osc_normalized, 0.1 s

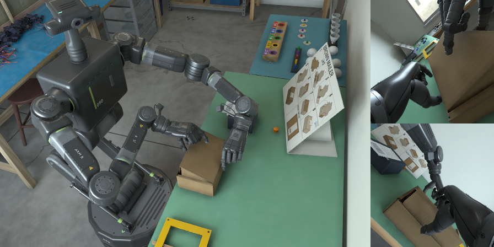R 460 24 907, 49 0 -87, 82 34 46, 58, tips 14 -6 124, 15 91 125, 7 43 74, -10 40 66, -22 39 59. L 589 31 856, 0 -26 -96, 0 96 -26, 39, tips 15 -10 125, 15 -85 125, 6 -43 74, -10 -40 66, -21 -39 59. Base. Camera 861 -672 1825, -38 60 -70, 89 46 -9

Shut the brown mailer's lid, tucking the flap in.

[-0.002, 0.001, -0.003, 0.001, 0.006, -0.001, -0.13, 0.002, 0.030, 0.007, 0.000, 0.000, 0.000, 0.000, 0.000, 0.000, 0.000, 0.000, 0.000, 0.000, 0.000, 0.000, 0.000, 0.000, 0.000, 0.000, 0.000, 0.000, 0.17, 0.000, 0.000, 0.000, 0.000, 0.000, 0.000, 0.000, 0.000, 0.000, 0.000, 0.000, 0.000, 0.000, 0.000, 0.000, 0.000, 0.000, 0.000]
